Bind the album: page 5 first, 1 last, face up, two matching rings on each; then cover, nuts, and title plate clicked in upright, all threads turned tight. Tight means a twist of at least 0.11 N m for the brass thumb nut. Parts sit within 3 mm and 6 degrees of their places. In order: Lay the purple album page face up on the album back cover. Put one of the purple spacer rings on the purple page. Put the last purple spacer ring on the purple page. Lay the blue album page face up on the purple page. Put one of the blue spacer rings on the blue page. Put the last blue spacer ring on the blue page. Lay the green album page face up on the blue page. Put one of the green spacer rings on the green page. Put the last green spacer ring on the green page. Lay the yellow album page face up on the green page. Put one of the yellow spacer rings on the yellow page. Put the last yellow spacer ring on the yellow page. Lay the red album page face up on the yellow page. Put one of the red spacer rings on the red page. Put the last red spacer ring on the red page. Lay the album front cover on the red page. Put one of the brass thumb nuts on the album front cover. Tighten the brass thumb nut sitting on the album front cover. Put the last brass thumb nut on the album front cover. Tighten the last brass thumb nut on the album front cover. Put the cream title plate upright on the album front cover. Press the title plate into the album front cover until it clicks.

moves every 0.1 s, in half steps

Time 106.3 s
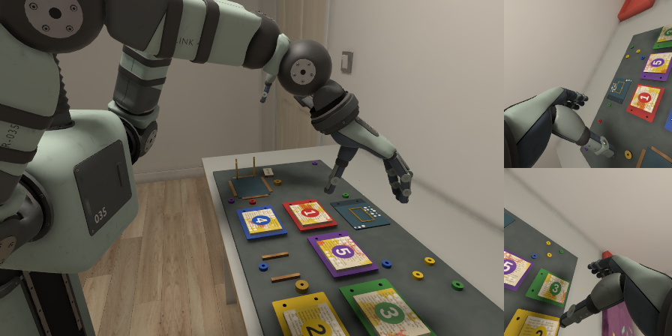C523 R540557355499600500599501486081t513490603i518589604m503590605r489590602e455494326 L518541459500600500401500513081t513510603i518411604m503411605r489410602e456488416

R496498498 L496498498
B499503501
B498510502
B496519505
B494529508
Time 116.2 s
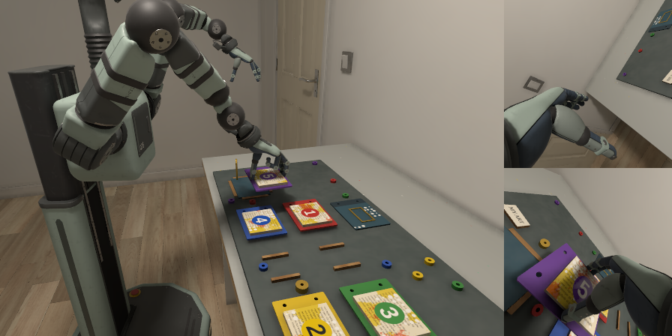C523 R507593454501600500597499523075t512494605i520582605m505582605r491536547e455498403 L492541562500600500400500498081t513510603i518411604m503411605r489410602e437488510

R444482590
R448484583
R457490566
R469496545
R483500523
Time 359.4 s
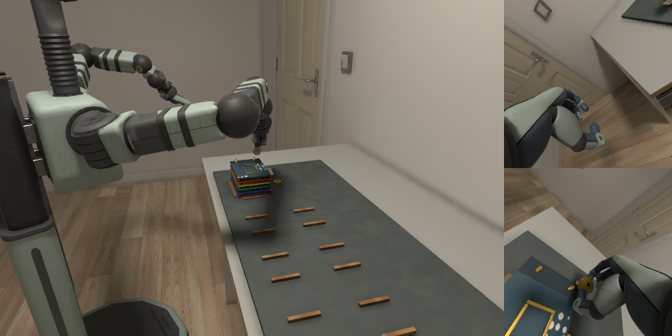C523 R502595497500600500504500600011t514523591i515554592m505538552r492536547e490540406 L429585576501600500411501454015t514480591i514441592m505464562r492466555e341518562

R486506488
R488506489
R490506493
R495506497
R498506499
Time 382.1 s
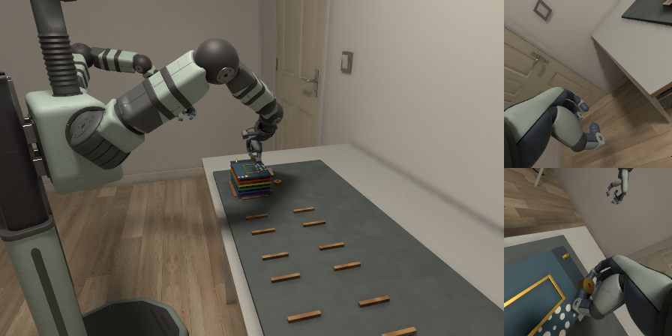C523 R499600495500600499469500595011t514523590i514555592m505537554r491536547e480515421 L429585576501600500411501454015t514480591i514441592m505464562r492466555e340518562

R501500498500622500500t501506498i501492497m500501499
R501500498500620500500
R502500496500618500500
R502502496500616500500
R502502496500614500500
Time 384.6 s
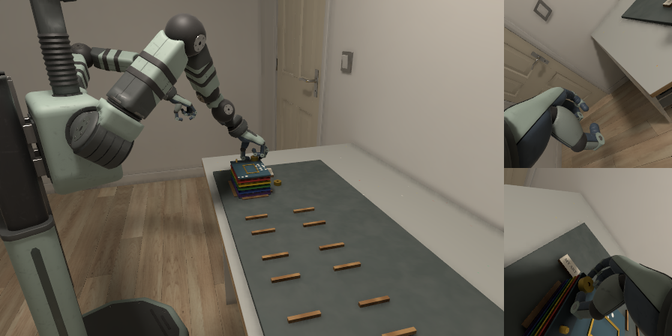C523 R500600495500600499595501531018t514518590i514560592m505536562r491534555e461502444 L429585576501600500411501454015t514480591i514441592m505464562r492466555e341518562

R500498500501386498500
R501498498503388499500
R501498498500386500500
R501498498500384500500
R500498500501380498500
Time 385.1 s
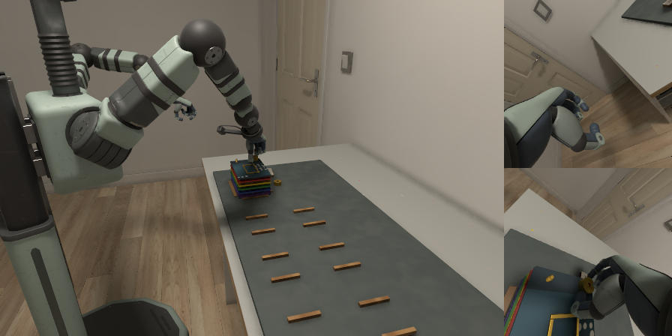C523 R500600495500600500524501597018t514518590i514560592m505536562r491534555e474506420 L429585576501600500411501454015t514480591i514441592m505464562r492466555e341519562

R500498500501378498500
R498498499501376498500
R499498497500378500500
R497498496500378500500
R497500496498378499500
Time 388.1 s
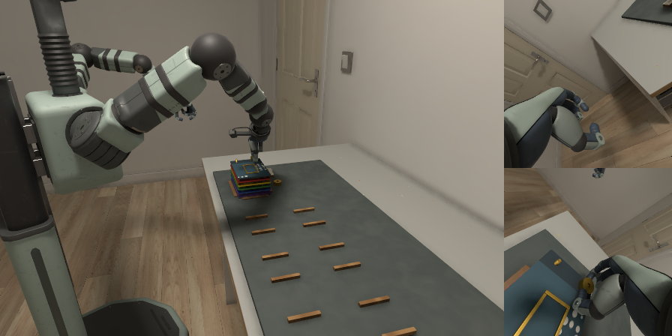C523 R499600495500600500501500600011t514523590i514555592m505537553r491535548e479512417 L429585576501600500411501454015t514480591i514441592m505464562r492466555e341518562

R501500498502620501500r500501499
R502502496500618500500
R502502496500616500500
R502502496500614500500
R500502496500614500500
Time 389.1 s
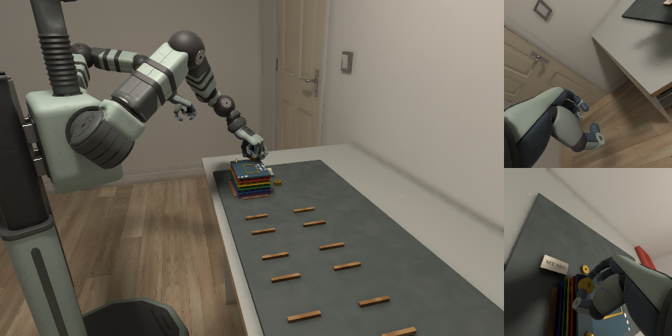C523 R500600495500600500587500450011t515523590i515555592m505537553r491536547e458510458 L429585577501600500411501454015t514480591i514441592m505464562r492466555e341518562

R497500496500564500500t500499500i500501500
R497500496500532500500
Ri500501500
Rt500498500i500501500
Rt499495501i499504500
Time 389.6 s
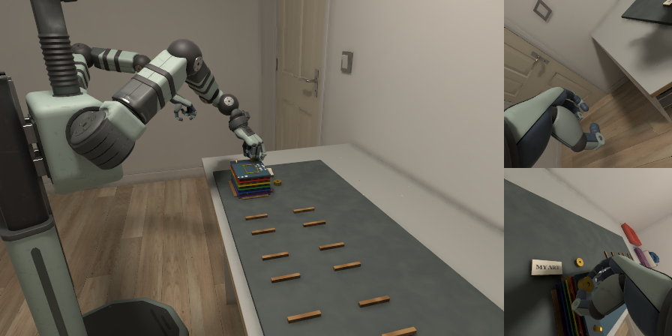C523 R499600495500600500575500433014t515521590i514557592m505537553r491536547e455515464 L429585576501600500411501454015t514480591i514441592m505464562r492466555e341518562

R501498498500500500500t499495500
Rt499498500m500499503r500499502
R500500496500492500500m500500505r500498505
R500500496500470500500t500501500m500500505r500498505
R502498496500444500500m500500505r500499505
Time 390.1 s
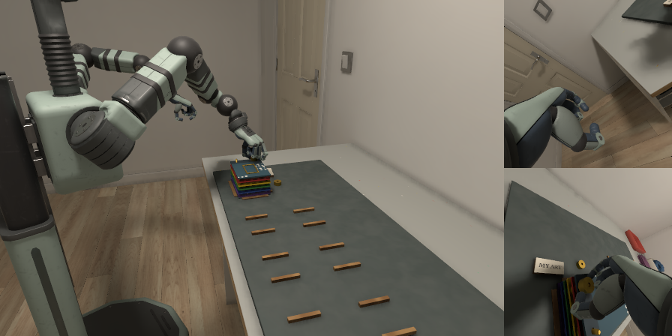C523 R500600495500600500583500444018t514518590i514560592m505537558r491534552e456514463 L429585577501600500411501454015t514480591i514441592m505464562r492466555e341518562

R502498496500416500500m500500504r500500504
R499498497502396501500m500500503
R499500497502388501500m500500502
R499500497501388498500r500500501
R501498498501388498500
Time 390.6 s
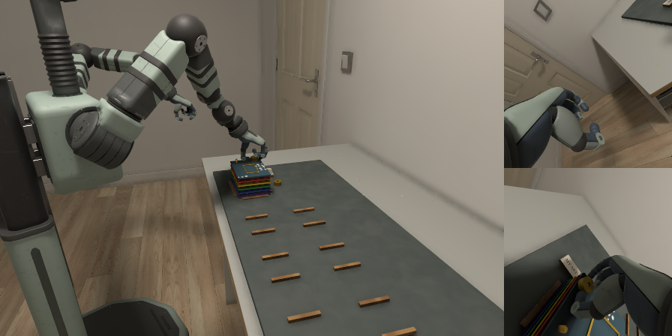C523 R500600495500600500594500534018t514518590i514560592m505537562r491534555e462502443 L429585576501600500411501454015t514480591i514441592m505464562r492466555e341518562

R500498500500386500500
R500498500500386500500
R498498499501386498500
R500498500503386499500
R500498500500386500500
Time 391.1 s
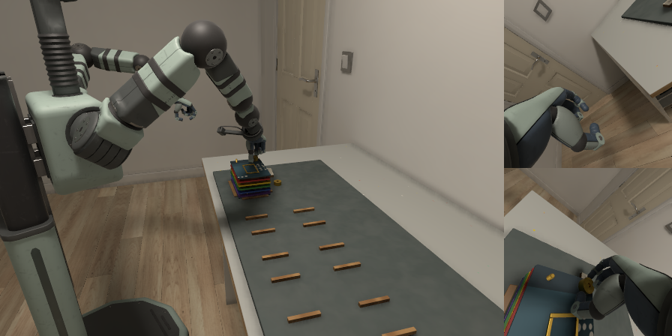C523 R500600495500600500521500598018t514518590i514560592m505537562r491534555e475507419 L429585576501600500411501454015t514480591i514441592m505464562r492466555e341519562

R501498498500384500500
R498498499501384498500
R497500496501386498500
R496498498498386499500t500503500i500497500
R497498496498386499500t501505500i501495500
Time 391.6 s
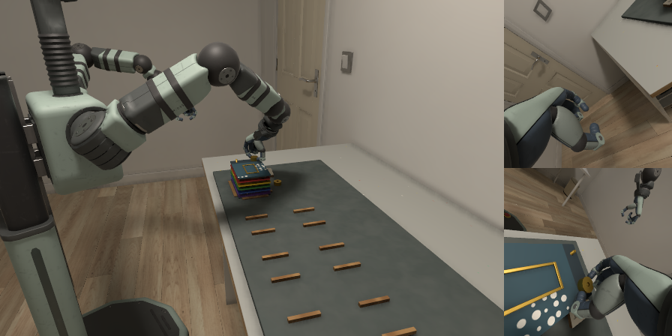C523 R500600495500600500427500568016t514520590i514559592m505537562r491534555e480517428 L429585576501600500411501454015t514480591i514441592m505464562r492466555e341519562

R497498496500396500500i501495500
R497500496500416500500t500503500
R497500496500452500500t500501500i500500499
R497498496500502500500t499499499i500497498
R497498496500548500500t500502499i501495498m500500498r500500498
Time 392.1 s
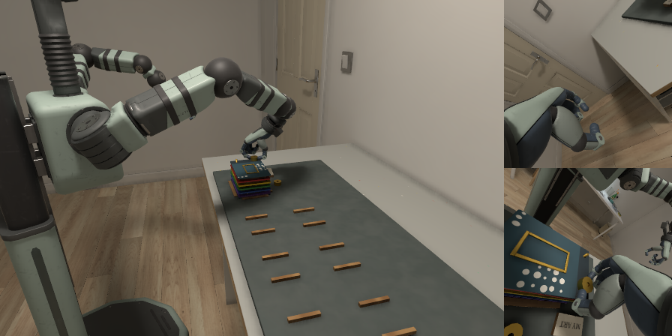C523 R500600496500600501406500534012t514522590i514556591m505537562r491534555e481525439 L429585577501600500411501454015t514480591i514441592m505464562r492466555e340519562

R498498495499584502500m500500497
R499498497499606502500t501504499i501495499r500500497e498454424
R499500497502614501500t501504499m500500497
R499500497502614501500i500495499r500500498
R499500497500614500500t501505498m500500497r500500498
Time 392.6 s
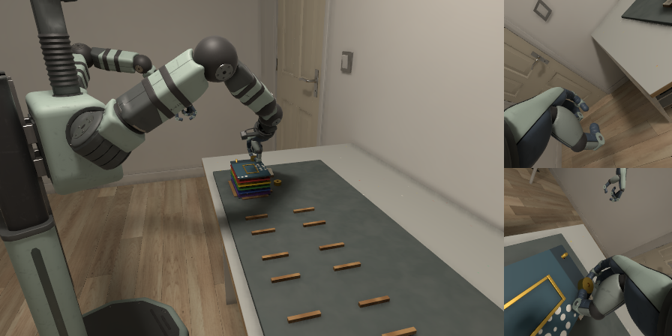C523 R500600495500600500472500596011t514523590i515554592m505537558r491534552e480514421 L429585576501600500411501454015t514480591i514441592m505464562r492466555e340519562

R499500497500614500500t501506498i501494498r500500498
R499500497500614500500m500500497r500500498
R499500497501612503500t501505498r500501498
R499502497499614502500m500500498r500501498
R499502497500614500500t501504498m500501498r500501498
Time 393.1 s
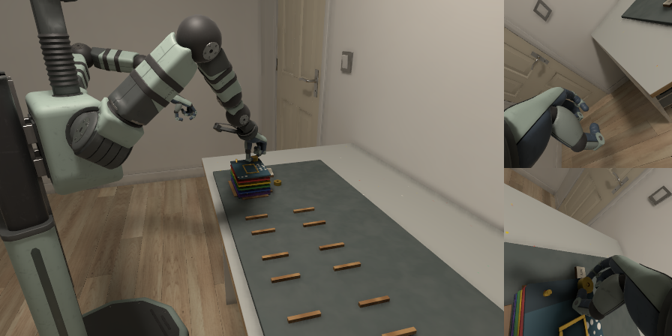C523 R500600495499600500567501574010t515523590i515555592m505537554r491535549e472504424 L429585576501600500411501454015t514480591i514441592m505464562r492466555e341518562

R499502497500614500500
R499502497500614500500i500495498r500501499e451504615
R499502497500614500500r500501499
R499502497500614500500
R499500497500616500500
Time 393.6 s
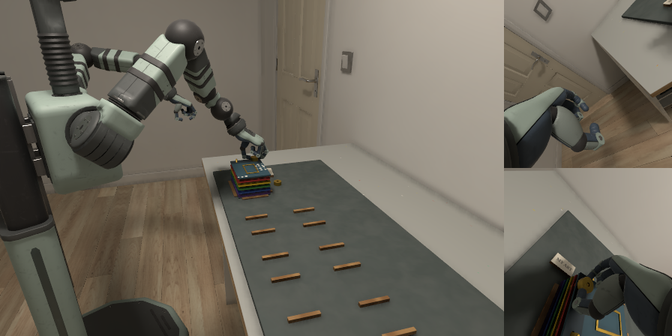C523 R500600495500600500598500483011t515523590i515555592m505538553r491536547e459505450 L429585577501600500411501454015t514480591i514441592m505464562r492466555e341518562

R499500497500608500500t500502499i501497499
R499500497502586501500t500501500i500499500
R499500497502558501500t500499500i500501500
hold
R499500497500508500500t500499500i500501500
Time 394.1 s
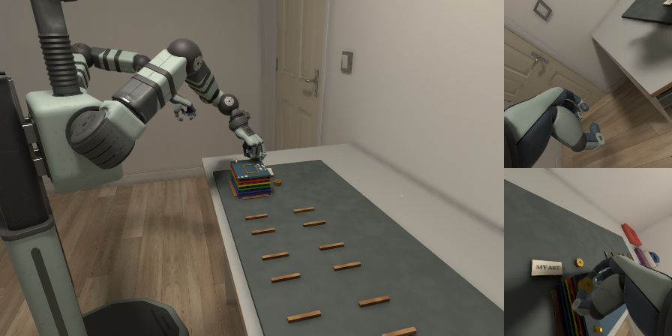C523 R500600495500600500575500433013t514522591i514556592m505538553r491536547e455515464 L429585577501600500411501454015t514480591i514441592m505464562r492466555e341518562

R499500497t500498500i499501500
Rt500495500i499504500
hold
Rt500498500i500503500m500499503r500499503
R499498497500486500500m500499506r500498505
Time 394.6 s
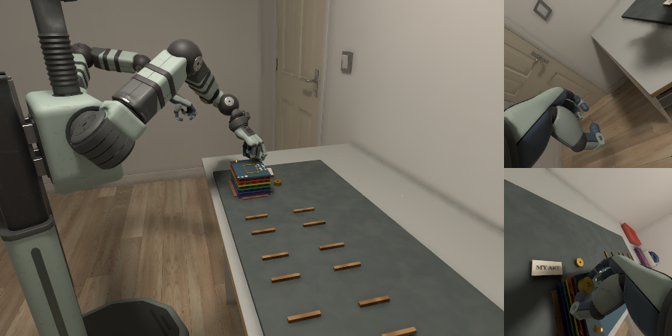C523 R500600495500600500575500434019t514517591i514560592m505537554r491535548e455515464 L429585577501600500411501454015t514480591i514441592m505464562r492466555e341518562

R499498497500464500500m500498506r500498506
R502498496500434500500m500500505r500499505
R503498495500406500500m500500504
R500498496500388500500r500500502
R499500497500382500500
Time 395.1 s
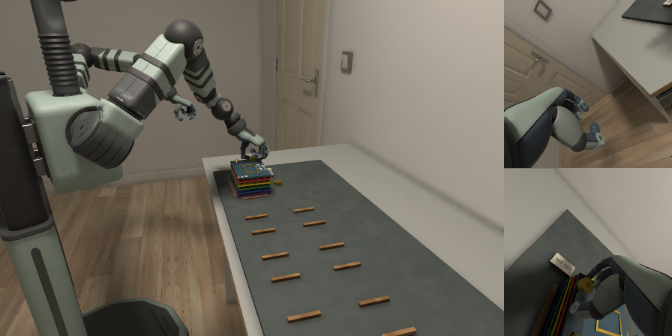C523 R500600495500600499600500502018t514518591i514560592m505536562r491534555e459505451 L429585576501600500411501454015t514480591i514441592m505464562r492466555e341518562

R498500499502382501500
R500498500502384501500
R500498500501386498500
R501498498501386498500
R500498500501384498500
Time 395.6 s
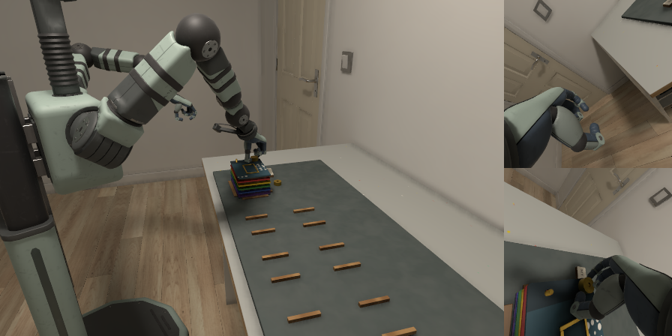C523 R500600495500600500550500587018t514518591i514560592m505536562r491534555e471503424 L429585576501600500411501454015t514480591i514441592m505464562r492466555e341518562

R500498500501382498500
R500498500500380500500
R499498497500378500500
R499498497501380498500
R496498498501380498500
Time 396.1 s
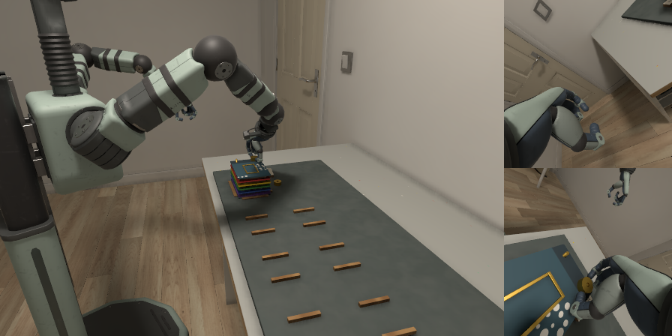C523 R500600496500600500448500585018t514518591i514560592m505536562r491534555e479513423 L429585576501600500411501454015t514480591i514441592m505464562r492466555e341518562

R497500496498380499500
R497500496498380499500
R497500496498380499500
R497498496498380499500
R497498496498380499500
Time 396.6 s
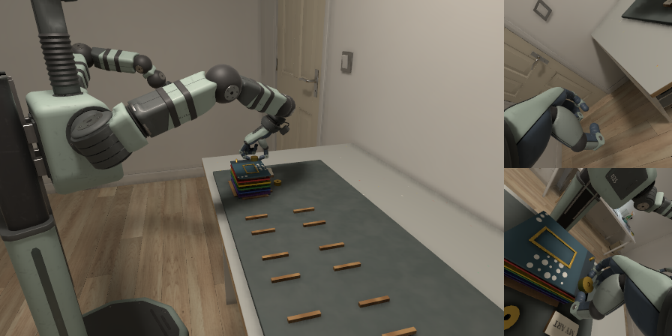C523 R500600496501600501400501494018t514518591i514560592m505536562r491534555e481529444 L429585576501600500411501454015t514480591i514441592m505464562r492466555e340518562

R500498496498382499500
R500498496498382499500t500503500i500497500e465538569
R497498496498382499500t500505500i500495500e456514565
R497496496498390499500i500495500
R497496496498412499500t500503500
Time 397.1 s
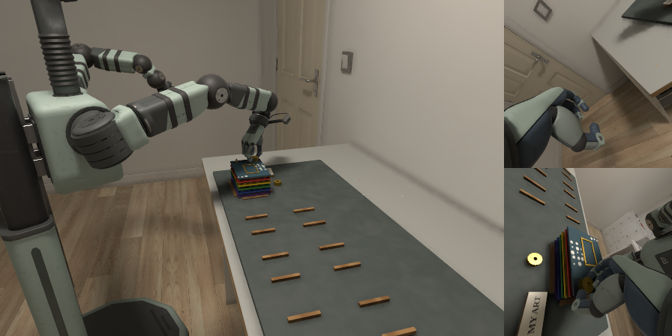C523 R500600496500600500454500411012t514522591i514557592m505536562r491534555e472537461 L429585577501600500411501454015t514480591i514441592m505464562r492466555e340519562

R500498496500450500500t500502500i500500499
R500500496500502500500t500502500
R500500496500552500500t500499499i501496498
R500500496502592501500t500501499i501493498m500500498r500500498
R500500496502604501500t500504498i501491497m500500497
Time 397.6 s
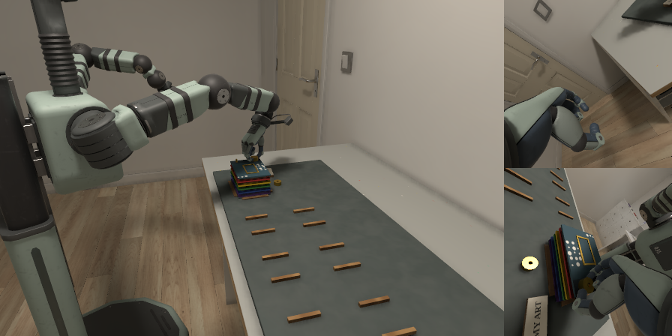C523 R500600495500600500429500430011t514523590i514556591m505536561r491534554e473537460 L429585576501600500411501454015t514480591i514441592m505464562r492466555e341518562

R499498497502590501500r500500497
R498498499500562500500m500500497
R498500499500532500500t501505498r500500498
Rm500500497r500500498
Rr500500498
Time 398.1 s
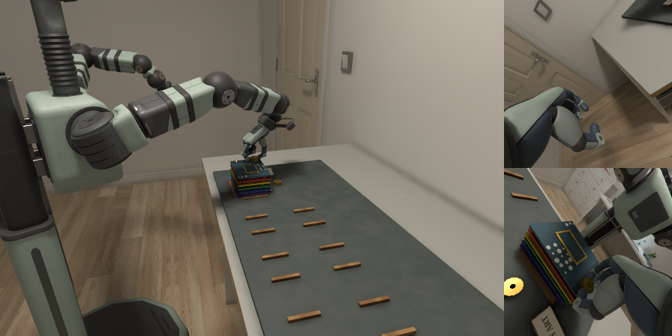C523 R500600495500600500408500461010t514523590i514555592m506536557r491534551e477534453 L429585576501600500411501454015t514480591i514441592m505464562r492466555e340519562

Rm500500497r500500498
R499498497500506500500t501507497i502489495r500501498
R498498499500522500500t501513495i503484492m500501498
R498500499503536499500t501515494i503483491r500501499
R499500497503542499500t501516493i503482491m500501499r500501499
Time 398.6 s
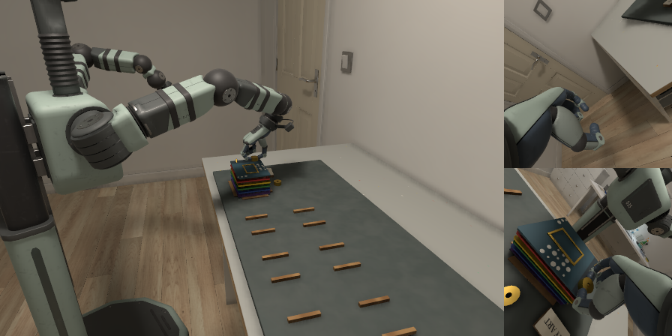C523 R499600496500600501402500478010t515524590i518554592m505537554r491535548e478533450 L429585576501600500411501454015t514480591i514441592m505464562r492466555e340519562

R499500497500544500500
R500500496500544500500r500501499
R500500496500544500500t503515493i498484491r500501499
R499500497500544500500
R499500497502544501500t504516492i499483490
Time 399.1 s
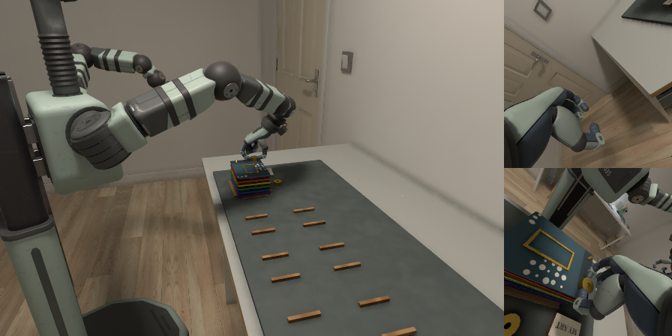C523 R499600495500600500401500517010t515524590i517554592m505538553r491536547e481528442 L429585576501600500411501454015t514480591i514441592m505464562r492466555e340519562

R499500497502542501500
R499500497500542500500t502514493i501484491m500500499
R499500497500544500500t502511495i501487493
R499500497500544500500t501508497i499490495
R497500496500544500500t502509496i499489494
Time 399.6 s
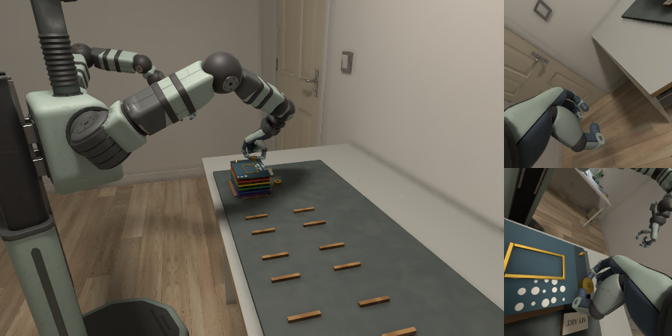C523 R499600495500600500415500553010t515523590i515554592m506538552r491536547e482522433 L429585576501600500411501454015t514480591i514441592m505464562r492466555e341519562

R501500498501544498500t502511495i502487493
R501500498500544500500e504488463
R499500497500542500500t501508497i500490495
R499500497502542501500
R499500497502544501500t501507498i501491496
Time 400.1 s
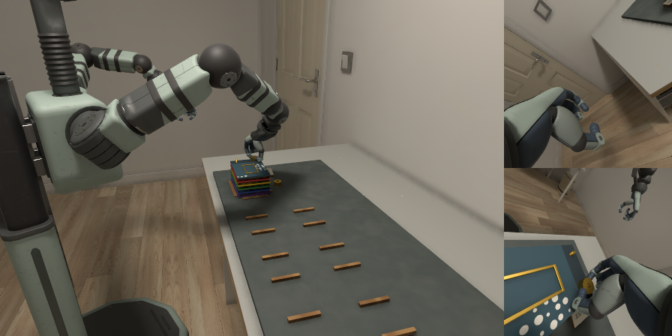C523 R499600495500600500442500582011t515523590i514555592m506538552r491536547e482517424 L429585576501600500411501454015t514480591i514441592m505464562r492466555e341518562

R501500498500544500500t501508497i502490495
R501500498500544500500
R501500498500544500500
R501500498502544501500t502510496i502488494
R501500498500544500500t502512495i502486493
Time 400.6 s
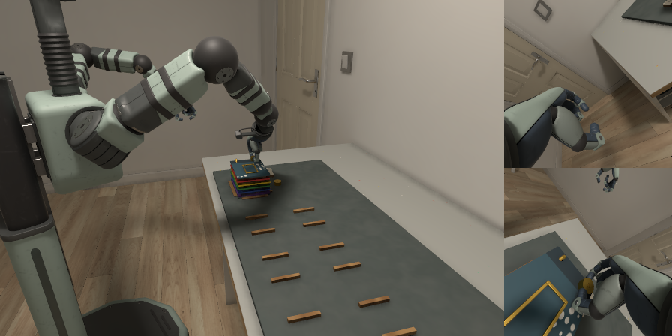C523 R499600495500600500478500598011t515523590i515555592m506538552r491536547e480514418 L429585576501600500411501454015t514480591i514441592m505464562r492466555e341518562

R501500498500544500500t502514494i502485492
R501500498500542500500t502515493i503483491
R501500498502542501500t502516492i504483490
R504500497500544500500t502516493
R504500497500540500500
